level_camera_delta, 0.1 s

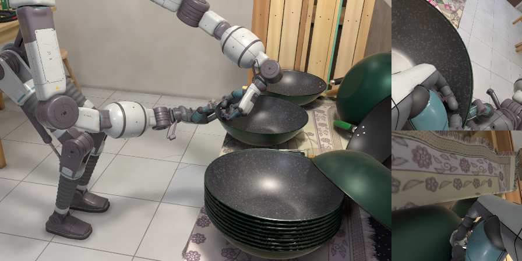R 110 708 1573, 80 -55 -24, 55 51 67, 3, tips 23 42 133, 27 74 136, 9 56 80. L 117 714 1568, -83 45 33, 0 -59 81, 3, tips 24 -41 133, 27 -73 135, 9 -55 79. Base. Camera 1347, 1 46 89, 100 -2 0

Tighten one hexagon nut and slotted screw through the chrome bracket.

R500500500500500500501t500500500i500500500m500500500 L500500500500500500501t500500500i500500500m500500500 B500500500
